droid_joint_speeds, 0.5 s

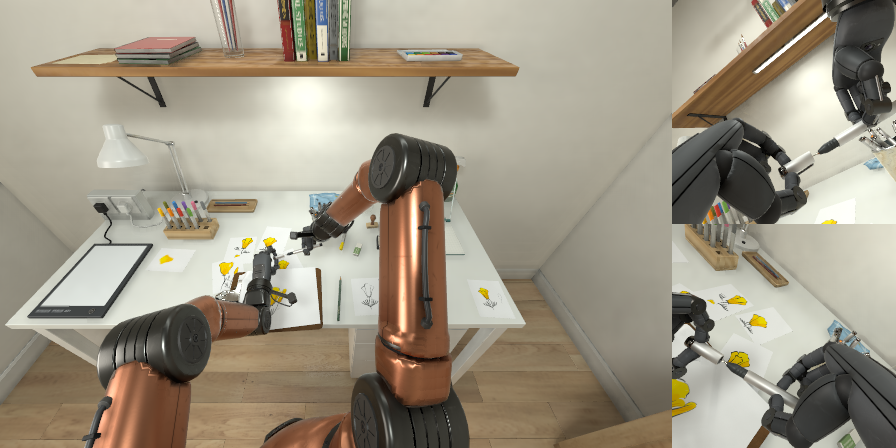R joints 34 30 3 110 34 -1 -34, 492 -374 155, 6 33 -94, 86 -50 -12, 2, tips 14 28 91, 16 45 92, 5 38 52, -9 36 48. L joints -34 84 -4 82 -10 -66 9, 535 -298 159, 47 -70 -53, -58 22 -79, 3, tips 14 -26 92, 16 -45 92, 5 -38 53, -8 -36 47. Torso joints 134. Camera 39 -59 769, 52 -52 -68, -71 -71 0

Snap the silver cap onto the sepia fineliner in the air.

[-0.08, 0.00, -0.05, 0.01, 0.02, -0.01, 0.02, 1.00, 0.000, 0.000, 0.000, 0.000, 0.000, 0.000, 0.000, 0.000, 0.000, 0.000, 0.000, 0.000, 0.00, 0.00, 0.00, 0.00, 0.00, 0.00, 0.00, 1.00, 0.000, 0.000, 0.000, 0.000, 0.000, 0.000, 0.000, 0.000, 0.000, 0.000, 0.000, 0.000, 0.000]
